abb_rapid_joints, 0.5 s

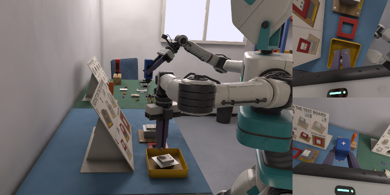R joints 78 54 -54 93 -97 69 1, 630 -238 272, 61 41 -68, 56 -83 0, 42. L joints 94 51 -97 116 -90 85 19, 409 205 71, 1 0 -100, -72 -70 0, 8. Torso joints 297. Base. Camera 190 1054 507, 31 -91 -27, -94 -33 4
T_ROB_R: MoveAbsJ [78.4,54.4,-53.8,93.2,-96.8,69.5,1.1], vmax, fine, tool0;
T_ROB_R: g_MoveTo 41.7;
T_ROB_L: MoveAbsJ [94.0,50.6,-96.9,115.6,-89.7,85.1,19.0], vmax, fine, tool0;
T_ROB_L: g_MoveTo 7.9;
Set_torso [296.7];
Set_base [0.0,0.0,0.0];

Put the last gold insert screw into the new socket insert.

T_ROB_R: MoveAbsJ [78.4,54.4,-53.7,93.4,-96.8,69.5,1.2], vmax, fine, tool0;
T_ROB_R: g_MoveTo 31.8;
T_ROB_L: MoveAbsJ [95.2,32.7,-93.4,100.9,-85.8,88.6,14.9], vmax, fine, tool0;
T_ROB_L: g_MoveTo 0.0;
